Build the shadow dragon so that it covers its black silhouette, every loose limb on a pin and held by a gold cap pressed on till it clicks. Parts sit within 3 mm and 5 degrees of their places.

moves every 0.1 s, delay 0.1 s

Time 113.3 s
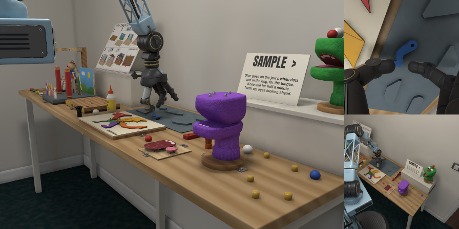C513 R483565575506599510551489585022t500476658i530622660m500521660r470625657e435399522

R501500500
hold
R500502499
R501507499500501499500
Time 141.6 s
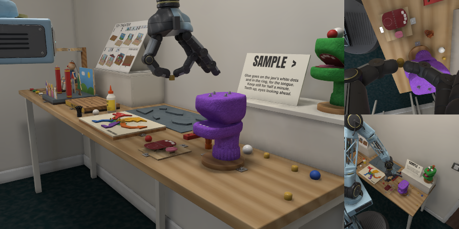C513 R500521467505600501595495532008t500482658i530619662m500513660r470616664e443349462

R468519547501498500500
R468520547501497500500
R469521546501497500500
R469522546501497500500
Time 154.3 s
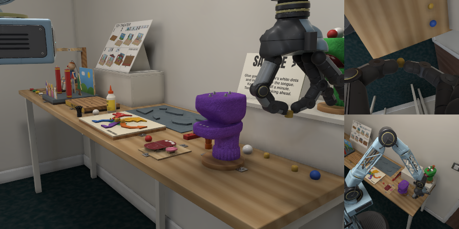C513 R558525403506600502598494520009t500482658i530616664m500513660r470615664e489367439

R476457533499498501500
R471470541500497501500e457476521
R467481546500497501500
R465491549
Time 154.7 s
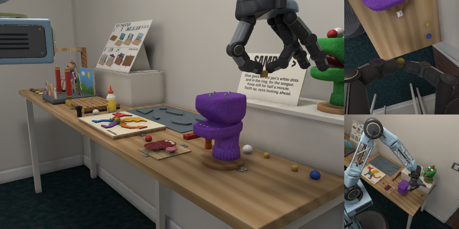C513 R547512417506600502597494523009t500482658i530616664m500513660r470615664e474358445

R464498549500498501500
R464504549500497501500
R464507549500497501500
R464510549500497501500e479497518
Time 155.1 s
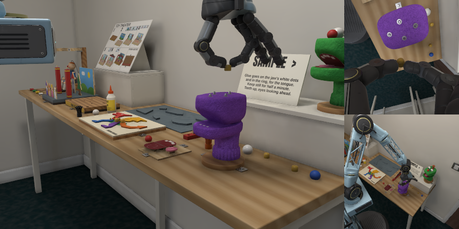C513 R532512438506600501596494527008t500482658i530616664m500513660r470615664e460352451

R464512548e481499519
R465514548501498501500e483500519
R466514547501497500500
R465516547500497500500
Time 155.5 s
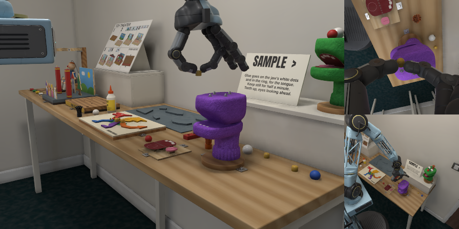C513 R517517459505600501595495530008t500482658i530616664m500513660r470615664e451351460

R465517547500498500500
R466517547501498500500
R466517547501497501500
R466519546
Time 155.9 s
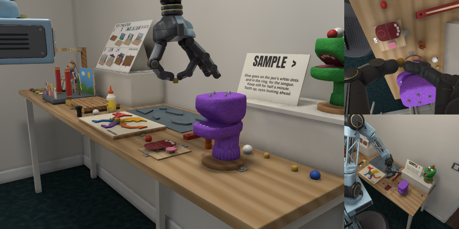C513 R502525480505600501594494533008t500482658i530616664m500513660r470615664e445353469

R466520547501498500500e486512529
R466520546501497500500
R466519546
R467520546501498500500
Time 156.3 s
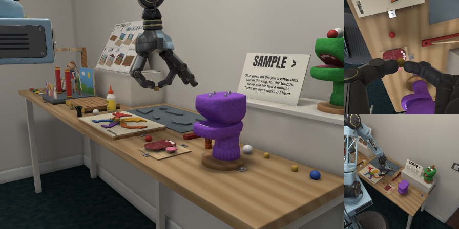C513 R485534503505600502593495537008t500482658i530616664m500513660r470615664e436360486

R466521546501497500500
R466521546
R467521545501498500500
R467522546500497500500
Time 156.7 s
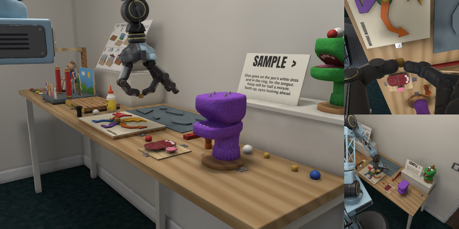C513 R473543520505600502592495539008t500482658i530616664m500513660r470615664e430366496

R467523546e473524530
R467523545501498500500e473525528
R468524543501498501500e475526526
R472523538501498501500e478525523
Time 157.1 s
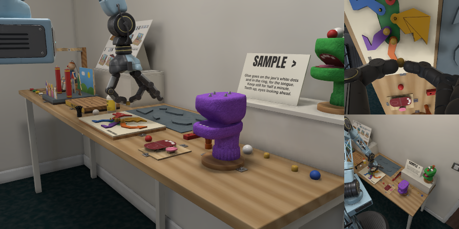C513 R458553540505600502590495543008t500482658i530616664m500513660r470615664e417377509

R477522533501498500500e483523519
R484521522e493519514
R491518511e501515510
R497511504e505507505
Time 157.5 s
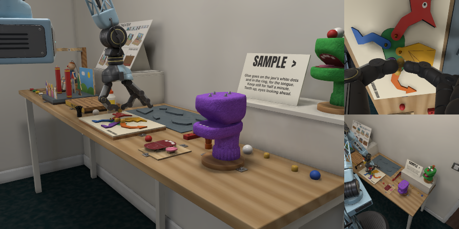C513 R449562552505600501589495545008t500482658i530616664m500513660r470615664e409388518

Re505501501
hold
hold
R501503500
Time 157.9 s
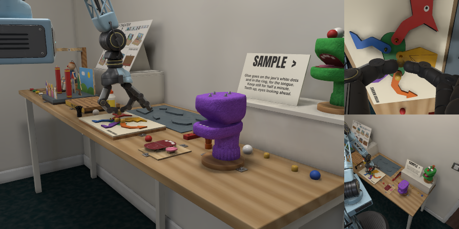C513 R449564553505600502589495545008t500482658i530616664m500513660r470615664e409390519

R500506500
R500508500
R500507500
R500506500
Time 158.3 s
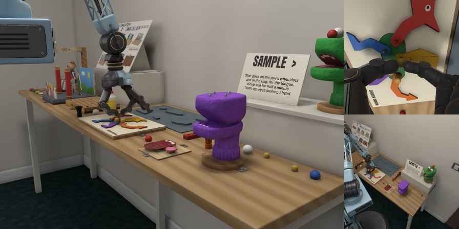C513 R449567553505600502589495545008t500482658i530616664m500513660r470615664e411391521

R500505500
R500503500
hold
hold
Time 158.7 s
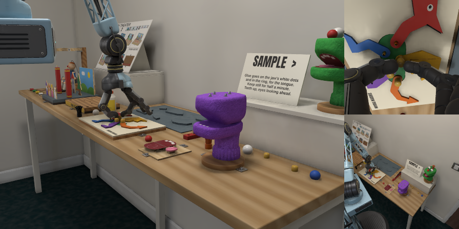C513 R449569553505600502589495545008t500482658i530616664m500513660r470615664e412393522

R500499500
Rt500501500m500499500
R500499500t500499500m500501500
hold
Rt500498500m500502500
Rt500496500i500503498m500505500r500503498
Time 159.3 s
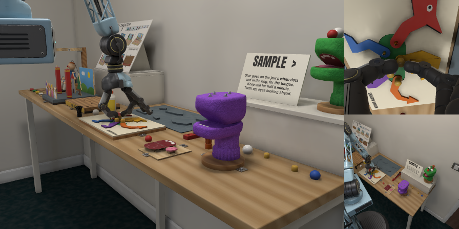C513 R449568553505600502589495545009t500482658i530616664m500514660r470615664e412393521

Rt500495500i500506495m500507500r500506495
Ri500507495r500507495
Ri500506495r500506495
R500498500t500499500r500504497
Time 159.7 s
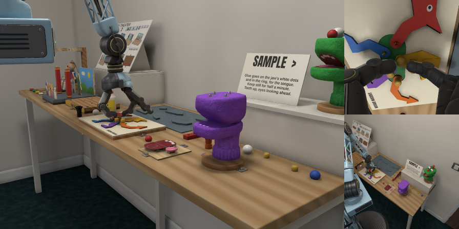C513 R449568553505600502589495545019t500477658i530621660m500520660r470620660e412393521

R501492499
R502485497t500499500i500501499m500501500
R507477491500498500500
R514472483500497501500
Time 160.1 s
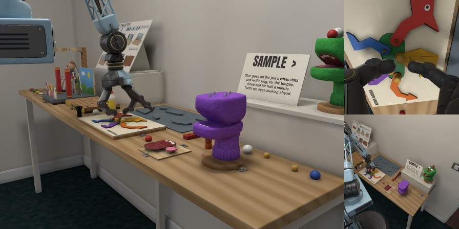C513 R450564553505600503589495545022t500476658i530624657m500522660r470625657e411388518

R523470472500496502500
R531471463499495503500e529471474
R534473459499494503500
R535475459499493503500
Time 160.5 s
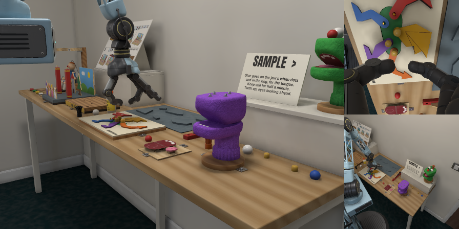C513 R460551540502600503586497551023t500476658i530624657m500522660r470625657e424375507

R536476458499493503500
R536477457498493503500
R536478457498494503500
R536479457498494503500e522485474
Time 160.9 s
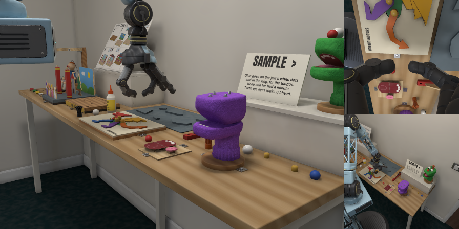C513 R473542524498600502581501559023t500476658i530624657m500522660r470625657e435368496

R536480457498493503500e519487475
R536481457499493502500e519489475
R537481457499493502500
R537481456498493503500
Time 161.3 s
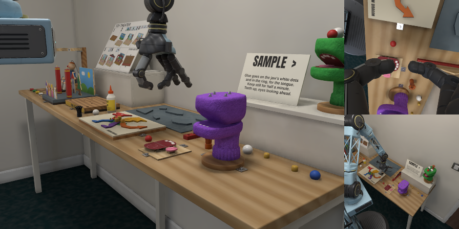C513 R491532502494600500573505568023t500476658i530624657m500522660r470625657e447360481

R537481456498494503500
R536482457498494502500
R537483457498493502500
R537484456497493502500e515499485
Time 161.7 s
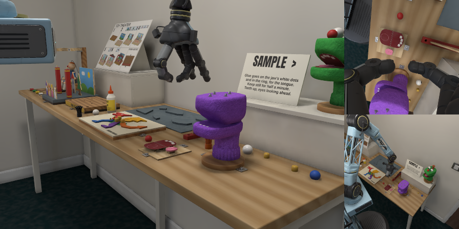C513 R507524483490599497566509575023t500476658i530624657m500522660r470625657e455357470

R537485456497493502500e515501487
R537485456498493502500e517501487
R537486456498493502500
R538487455498493503500
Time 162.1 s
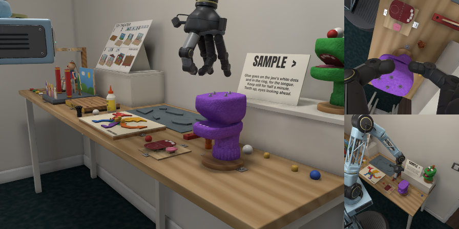C513 R523517464487599493557513581023t500476658i530624657m500522660r470625657e462357463

R538489456497493502500
R538490455497493502500
R537493455498493502500e524511490
R538497455498493502500
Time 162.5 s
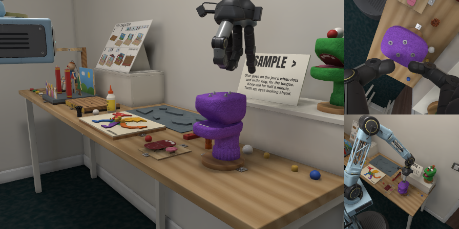C513 R539513444484598489547518587023t500476658i530624657m500522660r470625657e473361457

R538503455497493501500
R537509456497493501500
R534521460498494501500
R530533465498495501500
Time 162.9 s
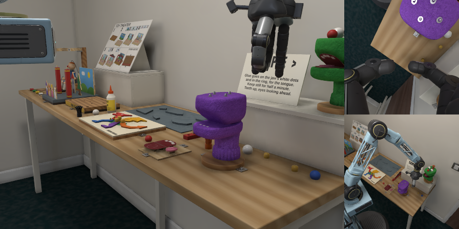C513 R553514427483597485538521590023t500476658i530624657m500522660r470625657e483366453

R522545474498496501500e538535498
R515553482499497500500e535537502
R508558490499498499500
R504559495
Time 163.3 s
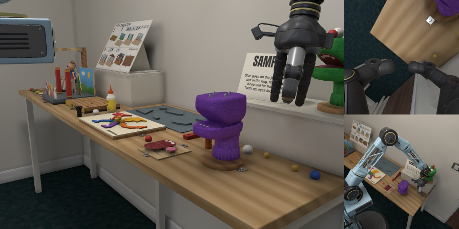C513 R564535414481596481532524592023t500476658i530624657m500522660r470625657e503386451

R502553499
R500546500
R499535501
R499525501
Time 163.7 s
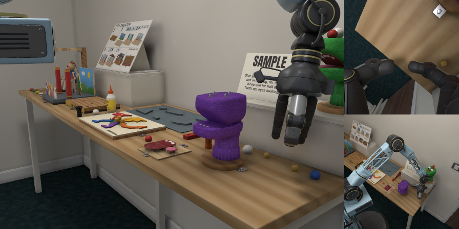C513 R564557413481596480531525592023t500476658i530624657m500522660r470625657e513399451

R500513501
hold
hold
hold
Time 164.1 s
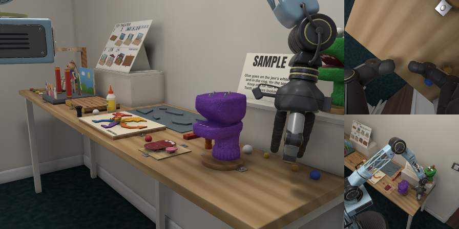C513 R564562413482596481531524592023t500476658i530624657m500522660r470625657e514401451

R500506499
R501512498500499500500
R501513498e505510501
R500511499e504509502
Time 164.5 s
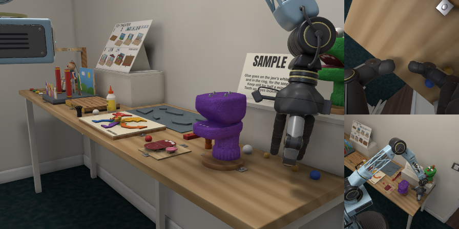C513 R565565413482596480531524592023t500476658i530624657m500522660r470625657e515404451

R499508500e503506501
R499506499e502504500
R497502496e501500498
R494500493e500497496
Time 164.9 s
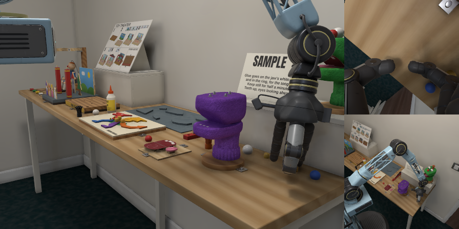C513 R565568413482596480531524592023t500476658i530624657m500522660r470625657e516406451

R493499491e500497495
R492500490
R492500491
R492500491
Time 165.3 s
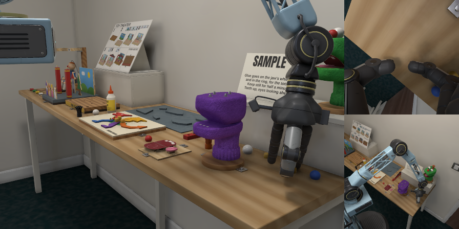C513 R561568409482597481531524592023t500476658i530624657m500522660r470625657e516404449

R493500491
R493500492
R495500495
hold
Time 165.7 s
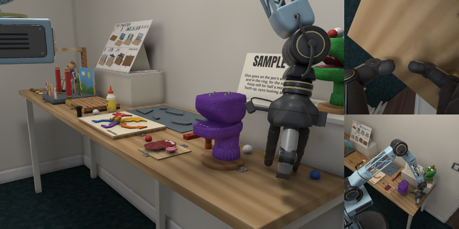C513 R559568406482597481531524592023t500476658i530624657m500522660r470625657e516403447

hold
R499499501
R498499501
R496500498
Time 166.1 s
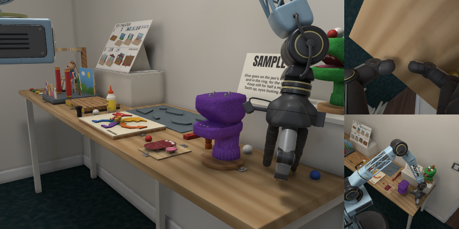C513 R558568405482596480531524592023t500476658i530624657m500522660r470625657e516403447

R494500494
R494500491
R493500491
R493500492
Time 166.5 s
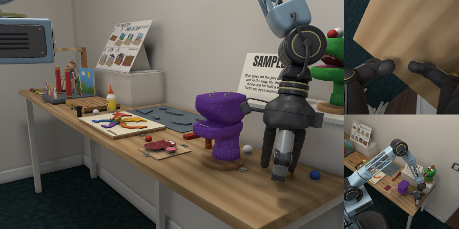C513 R555568402482596480531524592023t500476658i530624657m500522660r470625657e516402445

R494500492
R494500492
R494500492
R496500495
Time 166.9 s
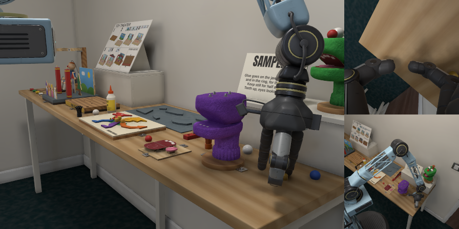C513 R552568399482596481531524592023t500476658i530624657m500522660r470625657e516401442

hold
hold
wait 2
R500493500
R501486502501499499500
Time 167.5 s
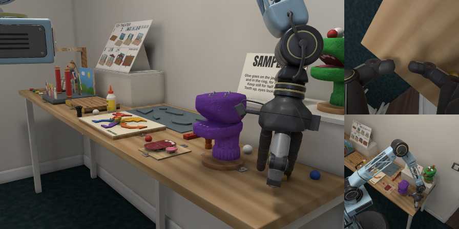C513 R552568398482596480531524592023t500476658i530624657m500522660r470625657e516400442

R506482510504497497500t500501500m500499500
R512483520507493495500
R518488532510489493500e491480480
R522495539513486492500e495485470
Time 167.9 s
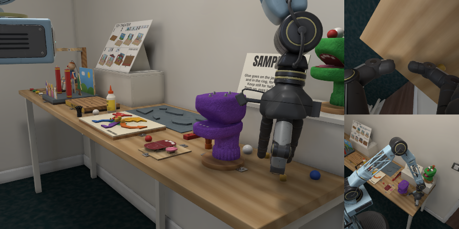C513 R555562403487598485527518595022t500476658i530624657m500521660r470625657e513393439

R523502539514486493500e501494463
R520508532513489494500e506502462
R513513520509493496500
R505516509505497498500
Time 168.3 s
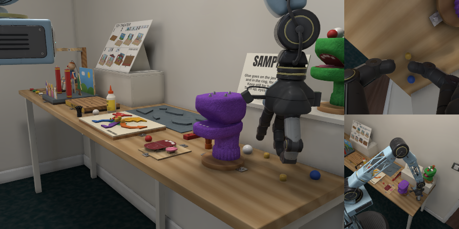C513 R565563420499600503508497600021t500477658i530624657m500521660r470625657e513391425

R501512503
hold
R500500499
hold
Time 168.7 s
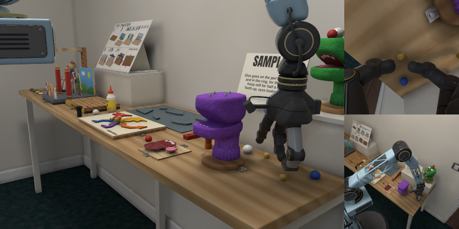C513 R566567422500600505506495600021t500477658i530624657m500521660r470625657e515394422

hold
hold
R500505501
R501510501
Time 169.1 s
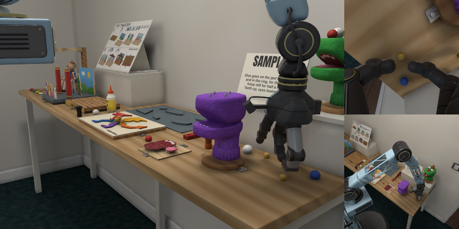C513 R566567421500600506506494600021t500477658i530624657m500521660r470625657e515394422

R501514501
R500515500
R500512500
R500508500t500501500m500498500
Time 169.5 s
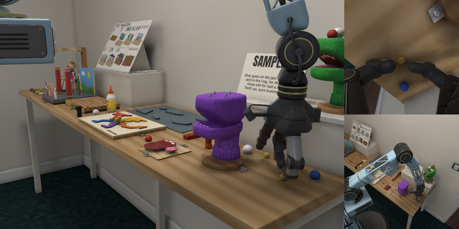C513 R566572422500600506506495600021t500477658i530624657m500521660r470625657e518398421

R500504500t500504500m500495500
R500502500
Rt500504500m500495500
Rt500504500m500495500
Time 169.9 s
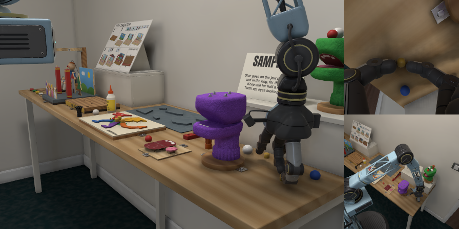C513 R566575422500600506506494600015t500479658i530624657m500518660r470625657e519400421

Rm500495500
Rt500503500m500495500
Rt500499499m500499499
R500500500500499500500t500500499i500497503m500498498r500498502
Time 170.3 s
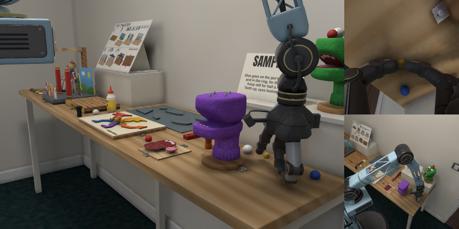C513 R566575422500600506506494600008t500482658i530624657m500513661r470625657e519400421

Ri500494505r500497503
Rt500501499m500498499r500496503
R499499500i500497503
R499492500i500497502r500498502
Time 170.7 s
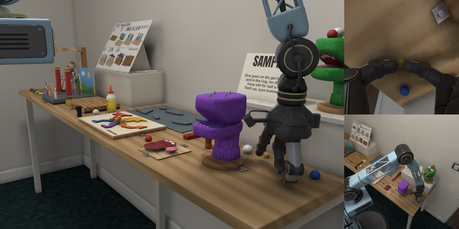C513 R566575422500600506505494600009t500481658i530619661m500513660r470622660e519400421

R500483500i500497502r500496503
R500472500
R499463500
R499452501e475465510
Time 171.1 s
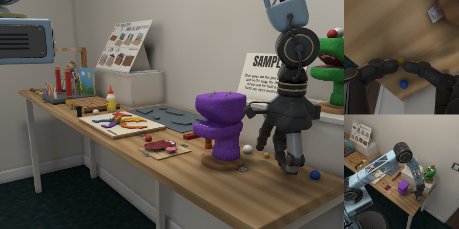C513 R566568422500600506505494600009t500482657i530616664m500513660r470617663e516394421

R498443502e470460512
R496440504499501500500e466459510
R494440507499502501500e464461510
R488443512500503501500e462463512
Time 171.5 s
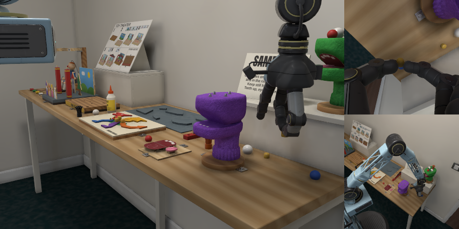C513 R565545423501600505505495600009t500482657i530616664m500513660r470616664e503378425

R482447519500503501500
R474457527500504501500
R467467534500506501500
R462479540499507501500
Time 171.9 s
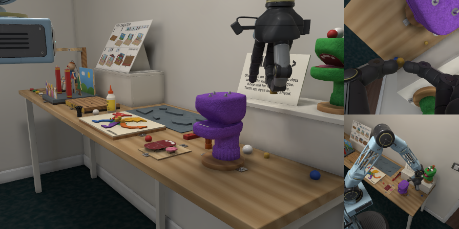C513 R557522430501600506511494599009t500482657i530616664m500513660r470616664e485362430

R459489542499507501500
R458498544500507501500
R458502543500507500500
R458506543500507500500e478494524
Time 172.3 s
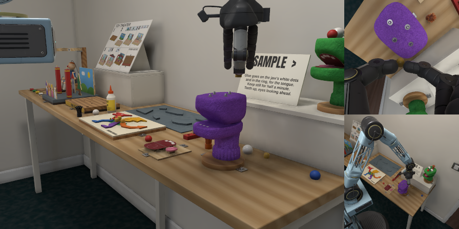C513 R540517448502600505521495598009t500482657i530616664m500513660r470616664e471354439

R458509543501507501500e481497525
R459511543501508501500e483499524
R459512542500508501500
R459513542500507500500
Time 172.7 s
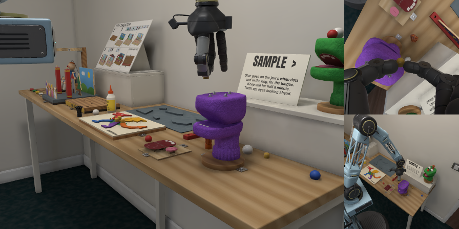C513 R522520467502600505532495594009t500482657i530616664m500513660r470616664e462352449

R459515543500506500500
R459516542500507500500
R460516542501507500500
R459517541501507501500
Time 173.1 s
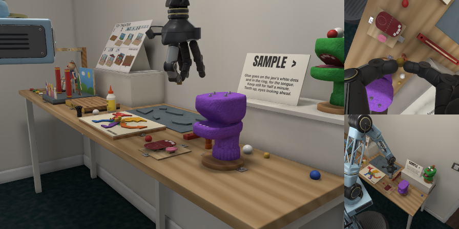C513 R502527488503600504544495590009t500482657i530616664m500513660r470616664e454355465

R460517541501507501500
R460518542500507500500
R460518542500507500500
R460518541501507500500e476514536
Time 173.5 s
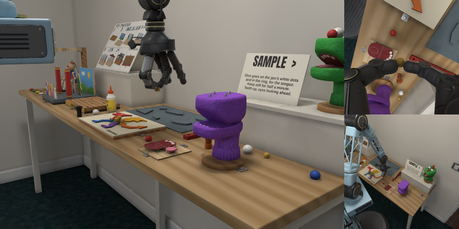C513 R487534504503600504552495585009t500482657i530616664m500513660r470616664e448358477

R461519540501506500500e475515535
R460520540501506500500e474517534
R460520541501507500500e471519532
R460520541500507500500
